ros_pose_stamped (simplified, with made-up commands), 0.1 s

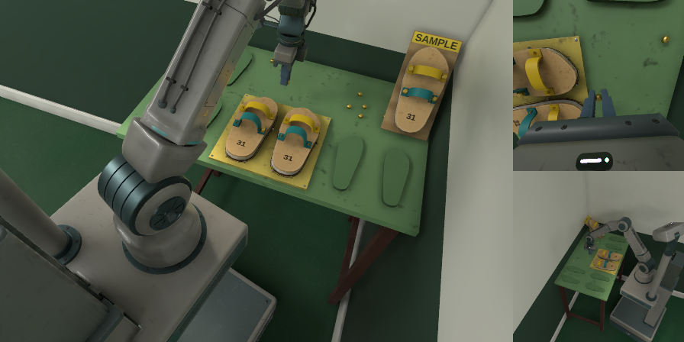R 596 37 75, 1 0 -100, 98 22 0, 11. Base. Camera -94 -294 700, 50 29 -82, 55 -84 3
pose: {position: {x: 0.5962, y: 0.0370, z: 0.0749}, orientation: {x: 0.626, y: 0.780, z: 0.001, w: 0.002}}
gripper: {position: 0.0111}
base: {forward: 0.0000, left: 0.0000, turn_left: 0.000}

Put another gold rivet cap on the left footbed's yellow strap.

pose: {position: {x: 0.5436, y: 0.0611, z: 0.0839}, orientation: {x: 0.626, y: 0.780, z: 0.000, w: 0.000}}
gripper: {position: 0.0000}
